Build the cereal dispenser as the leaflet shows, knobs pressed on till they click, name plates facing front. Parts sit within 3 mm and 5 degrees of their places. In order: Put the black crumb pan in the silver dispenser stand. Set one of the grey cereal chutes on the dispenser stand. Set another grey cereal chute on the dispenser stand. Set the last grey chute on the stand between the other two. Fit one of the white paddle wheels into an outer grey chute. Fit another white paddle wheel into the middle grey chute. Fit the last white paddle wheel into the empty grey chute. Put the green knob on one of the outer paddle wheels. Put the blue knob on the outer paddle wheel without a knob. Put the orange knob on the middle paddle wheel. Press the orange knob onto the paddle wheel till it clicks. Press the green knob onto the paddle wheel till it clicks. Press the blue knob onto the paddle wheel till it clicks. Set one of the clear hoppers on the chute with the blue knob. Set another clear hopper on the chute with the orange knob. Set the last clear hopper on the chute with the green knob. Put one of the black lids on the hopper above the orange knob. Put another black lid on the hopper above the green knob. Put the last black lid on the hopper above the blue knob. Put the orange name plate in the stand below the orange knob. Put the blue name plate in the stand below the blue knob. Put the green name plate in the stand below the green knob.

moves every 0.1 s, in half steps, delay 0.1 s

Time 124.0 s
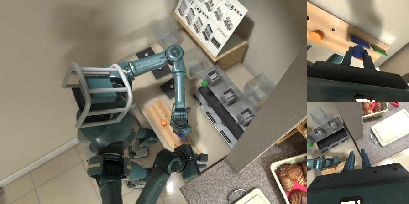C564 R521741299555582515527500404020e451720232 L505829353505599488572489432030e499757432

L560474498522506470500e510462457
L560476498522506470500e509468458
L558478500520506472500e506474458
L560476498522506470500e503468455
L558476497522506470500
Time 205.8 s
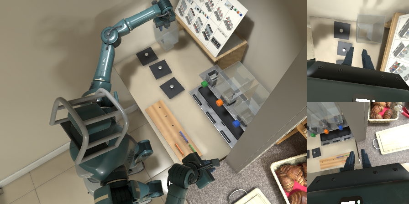C564 R528741295550582528550500414020e477720213 L483781499490597521589499545026e423738451

L461550555503480503500e501532507
L476544534501488502500e501530507
L489532515
L498514501
L500506500
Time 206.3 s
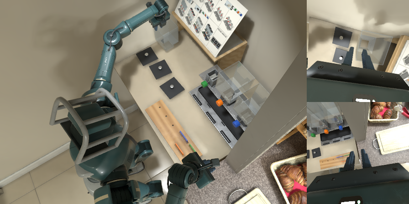C564 R528741295550582528550500414020e477719213 L477791508486597521584500554026e423744452

hold
L500500500
hold
hold
hold
L502512506500498500500
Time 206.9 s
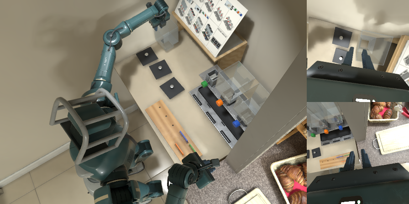C564 R528741295550582528550500414020e477720213 L477791507486597521584500554026e423744452

L502526511500496500500
L498548515497496500500
L495560515
L494546511
L497522505
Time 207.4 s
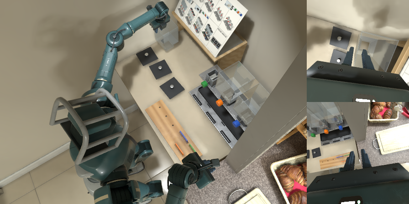C564 R528741295550582528550500414020e477720213 L476801510486597520583501556026e426747452

L498508501
L500502500
hold
L500498500500500500494
hold
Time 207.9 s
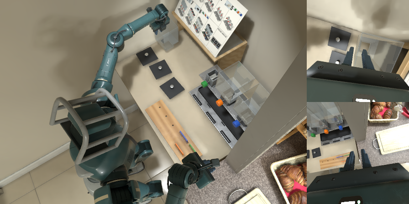C564 R528741295550582528550500414020e477720213 L476804511486597520583501556026e425749453

hold
L500500500500500500494
hold
L500500500500500500495
hold
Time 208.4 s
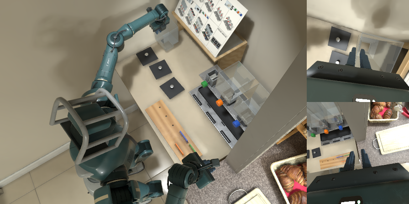C564 R528741295550582528550500414020e477720213 L476804511486597520583501556007e426749453

L500500500500500500497
hold
hold
hold
L500500500500500500497
hold
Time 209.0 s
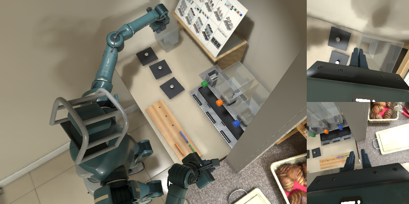C564 R528741295550582528550500414020e477720213 L476804511486597520583500556003e425749453

hold
L500498500500500500504
L500490500
L503472497
L506452492500504500500
L520434477499514498500
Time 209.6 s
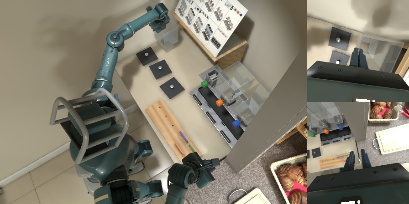C564 R528741296550582528550499414020e477720213 L476800511486597520583501556003e426747452

L531424462496526498500
L537426454496532498500
L539434453496534498500
L540440452496536498500
L539442450496536498500
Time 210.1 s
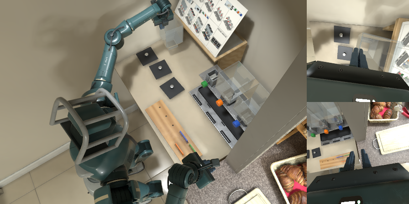C564 R528741295550582528550500414020e477719213 L484783501491598519594502535003e426741451

L540442449497536497500
L542444448497536497500e511470488
L543446446497536497500
L542448445497536497500
L544450443497536497500
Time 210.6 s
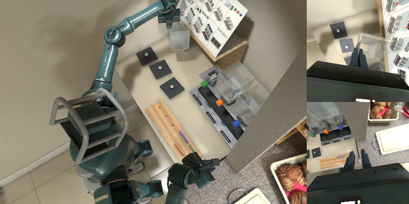C564 R528741295550582528550499414020e477719213 L494768487499598518600501501003e429734448

L544452443500536497500
L547454441500536497500
L548458439500536497500
L550462438500536497500
L550466438502536496500
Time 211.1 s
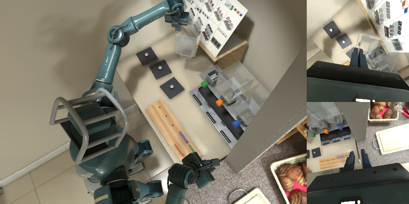C564 R528741295550582528550500414020e477719213 L508755470507598517593500463003e437727442

L548470437502536496500
L550472435502536496500
L551474434503536497500
L551476434503536497500
L551482434505536496500
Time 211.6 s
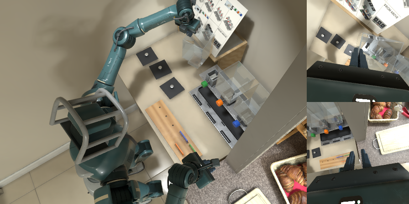C564 R528741295550582528550500414020e477719213 L521747452515598516575499434003e446723435

L553484433505536496500e531486468
L551484431503532497500e532486461
L548484434503526497500e534488460
L536488450503516497500
L523492469500508497500
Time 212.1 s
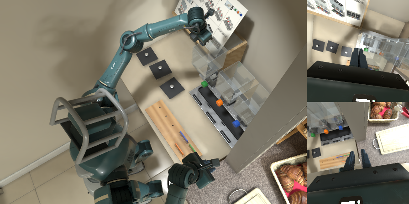C564 R528741295550582528550500414020e477720213 L534744436521597514554500416003e453721427

L509496486
hold
L500498500
hold
hold
hold
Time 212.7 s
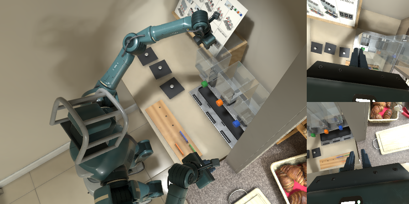C564 R528741295550582528550500414020e477720213 L537743432522596514551500414003e456720425

L510498505
L519500510497500500500
L530508516496500498500
L534514521
L523512514
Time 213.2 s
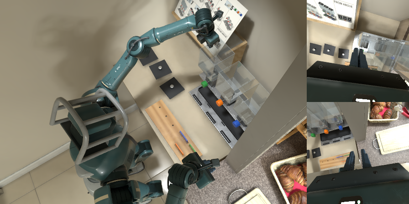C564 R528741295550582528550500414020e477720213 L543745435523597512551498414003e462722419

L508510503
L499512498
L497516500
L499524498
L499528498
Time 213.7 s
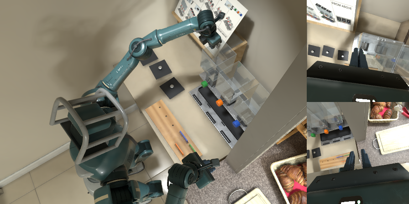C564 R528741295550582528550500414020e477720213 L544750435523597512551499414003e462724421

L499524498
L500514500
hold
hold
hold
L499502498500502500512
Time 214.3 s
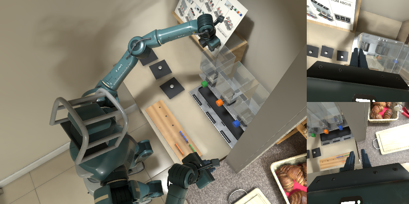C564 R528741295550582528550500414020e477720213 L544753435523597512551498414003e460726424

hold
hold
hold
hold
hold
L497488500
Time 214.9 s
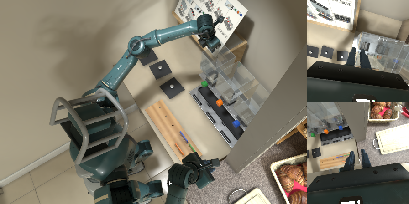C564 R528741295550582528550500414020e477720213 L544753435523597512551498414015e460726424

L495470497
L488448492
L481436490500498500500
L470448497500496500500
L458474507501492502527
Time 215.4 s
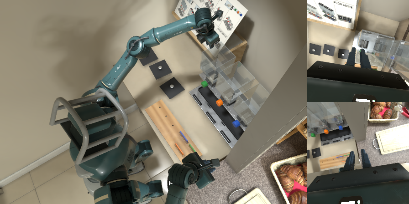C564 R528741295550582528550500414020e477720213 L540742434523597512552498414015e460722421

L443508523504482505500
L431534531505472506500
L430550532505466506500
L433556532507464505500
L436562530510464505500
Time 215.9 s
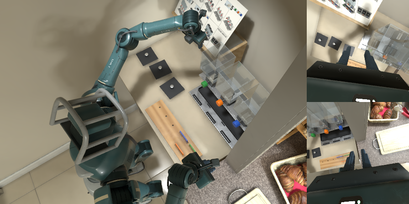C564 R528741295550582528550500414020e477720213 L522750441515596522572505431042e444723436

L440566529510464505500e452518536
L443568526508464503500e458518531
L446570526510464502500
L449574523513464502500
L453576522513464502500
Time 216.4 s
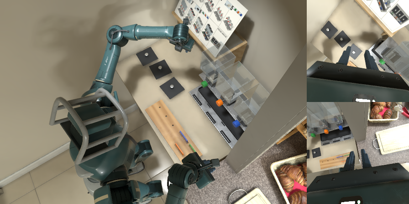C564 R528741295550582528550500414020e477719213 L507769449503594535591512460042e432729445

L455576521513464499500
L455578521514466498500
L456580520514466498500
L459580517516466497500e489520509
L462580517516466497500e494520508
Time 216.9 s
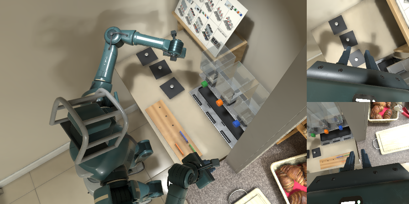C564 R528741295550582528550500414020e477719213 L496788454492589545598514490042e428736449

L462578517517468496500
L459580517519468497500
L461580516519468494500
L463580516520468493500e504538507
L465580517520470493500e510542505
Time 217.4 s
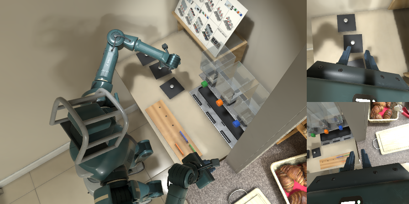C564 R528741295550582528550500414020e477720213 L484812459479580556596507525042e428745451

L468582515519474494500e511538504
L474580512516480494500e513544502
L484562506510488496500e511536501
L493540504e506522500
L498518501
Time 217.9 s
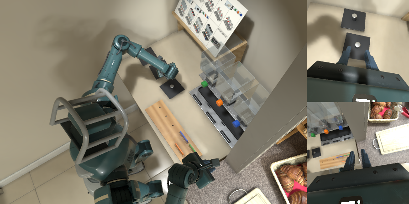C564 R528741295550582528550500414020e477719213 L479830462473574561591500541042e431755452

hold
hold
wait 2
L498506504500498500500
L498516513497496500500e494512502
L493532525497496500500e488524505
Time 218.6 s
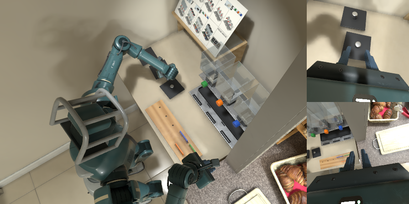C564 R528741295550582528550500414020e477720213 L478832463472575560591500542042e431756452

L485544534497496500500
L483544536
L484538530
L490526519e490520501
L495512510e491516502
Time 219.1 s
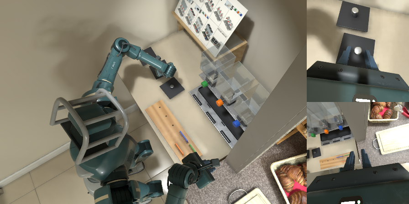C564 R528741295550582528550500414020e477720213 L475842470471576559590501544042e429761453

Le496506501
L500500500
hold
L500500500500500500460
L500500500500500500460
L500500500500500500460
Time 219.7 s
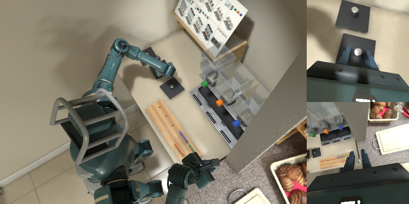C564 R528741295550582528550500414020e477720213 L475843471471576559590501544037e428763453

L500500500500500500467
hold
hold
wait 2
L500496500
L500490500
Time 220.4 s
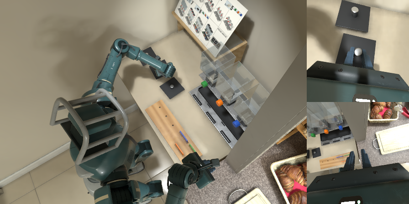C564 R528741295550582528550500414020e477720213 L475843471471576559590501544022e428763453

L502472499
L505452496500502500500
L512428487497508500500
L518410479494514500500
L523402472492522499500
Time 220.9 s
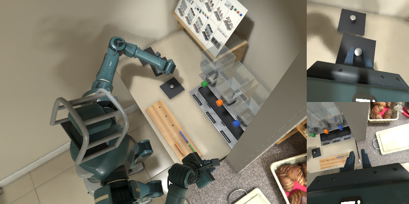C564 R528741295550582528550500414020e477720213 L477827469475577559593501538022e423758454

L528404468490526501500
L529404467492528499500
L529406464492528499500e492472499
L529406464493530498500e497468497
L532406464494530500500
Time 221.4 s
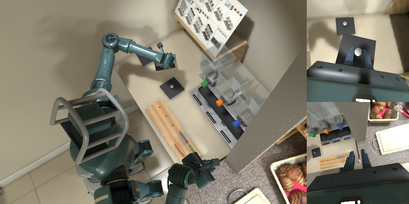C564 R528741295550582528550500414020e477719213 L484801459492582557599502512022e419751454

L531406465494528500500
L532406464496528498500
L531406462496530498500
L531404462496530498500
L531404465497530497500e514460488
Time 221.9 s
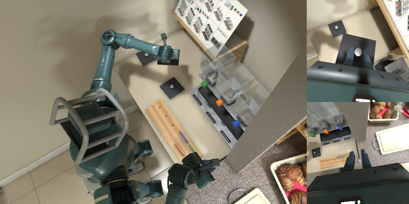C564 R528741295550582528550500414020e477720213 L492775449508584554599501484022e422743452

L532406464500530497500e515460487
L534406463500530497500e518452481
L540408460500530497500e519444476
L547412459502530496500e524446473
L555420457502530496500
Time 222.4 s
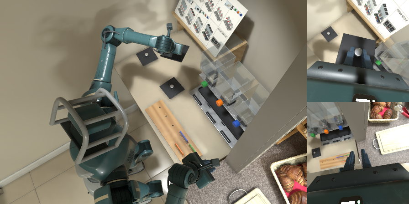C564 R528741295550582528550500414020e477720213 L501753440523584550591499459022e425732448

L567430455502530496500
L576438453503530495500
L585450452506530495500
L591462452506530495500
L595476454506530495500
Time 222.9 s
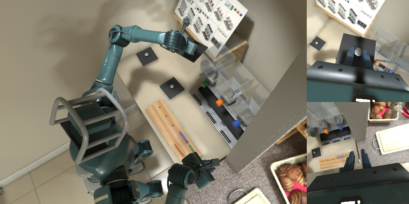C564 R528741295550582528550499413020e477719213 L521736427539581543576498435022e438722439

L599486456508530493500
L601492457509528492500
L599498459508526493500
L593500461506522495500
L582500466506516495500
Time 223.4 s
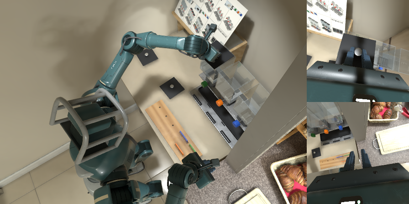C564 R528741295550582528550499413020e477719213 L550733414554576535555500416022e457720423

L560500474
L535500485500504497500
L516500494500502497500
hold
hold
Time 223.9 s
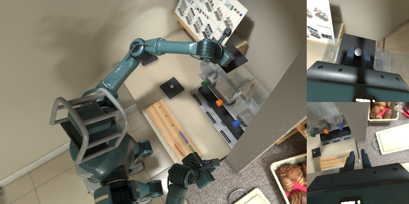C564 R528741295550582528550499414020e477719213 L559733410557574534551500414022e463721417

hold
hold
L506500492503500500500
L516500476504500499500
L527504452509498498500
L535508437512498495500
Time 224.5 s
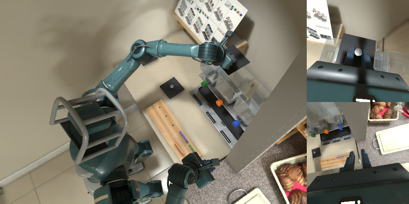C564 R528741295550582528550500414020e477719213 L561733406558573536551501414022e464721415

L534518444512500495500
L524526461509500498500
L513524481
L505516493
L499516498
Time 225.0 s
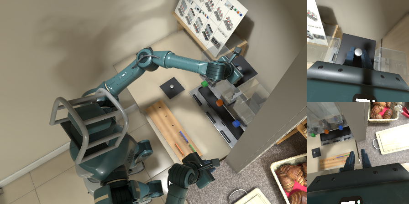C564 R528741295550582528550500414020e477719213 L568738396559569542552507415022e471722404

L497518500
L499514493
L497506487
L496504490496500501500
L499506496491500502500
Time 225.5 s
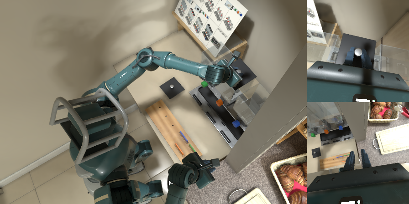C564 R528741295550582528550500414020e477719213 L567742394559570541552506415022e471723406

L500510503489500502500
L501512504489500502500
L502512506491500502500
L502510506494500502500
hold
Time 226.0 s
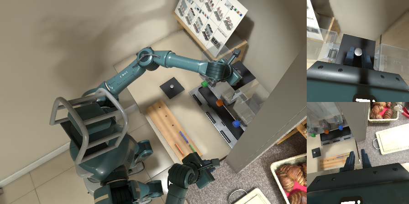C564 R528741295550582528550500414020e477719213 L568744395557574535552500415022e471725407

hold
L500504500
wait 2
L501500502
L501500502498500501515
L500498500
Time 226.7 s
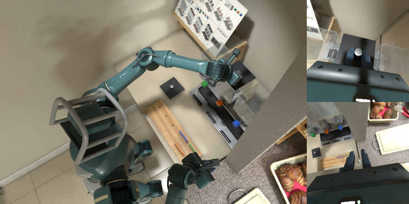C564 R528741295550582528550500414020e477719213 L568744395557575534552500415022e471725407

hold
hold
L500500500
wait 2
L492490497
L484478490
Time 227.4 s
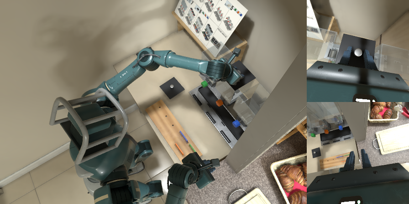C564 R528741295550582528550500414020e477719213 L568744395557575534552499415037e471725407

L470462484
L458454486499498498500
L446464505497494500500
L437482531491490502505
L430500556487482503500
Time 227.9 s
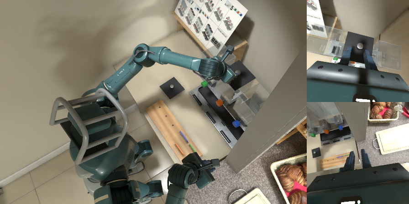C564 R528741295550582528550500414020e477719213 L558735393557575535554498416037e466720410

L421510571484474506500
L423518576482468507500
L425520576482466507500
L428522576482466507500
L430522577484466506500
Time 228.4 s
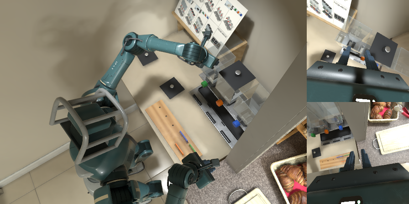C564 R528741295550582528550500414020e477719213 L538738411545582536572490432042e454722427

L431526576485466508500
L430530575487464506500e450516541
L431536573488464508500
L433540572488464508500
L434546571490464506500e447516533
